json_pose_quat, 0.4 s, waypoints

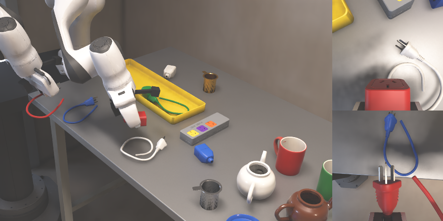R 475 25 123, -6 36 -93, 99 17 0, 10. L 742 218 91, 15 33 -93, 91 -41 1, 42. Camera 1733 -436 861, -67 53 -53, 60 80 4
{"right": {"position": [0.475, 0.025, 0.123], "rotation": [0.141, -0.634, -0.751, -0.119], "gripper": 0.010}, "left": {"position": [0.742, 0.218, 0.091], "rotation": [0.097, -0.826, -0.533, -0.155], "gripper": 0.042}}

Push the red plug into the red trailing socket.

{"right": {"gripper": 0.000}, "left": {"position": [0.715, 0.234, 0.097], "rotation": [0.063, -0.922, -0.342, -0.172], "gripper": 0.032}}
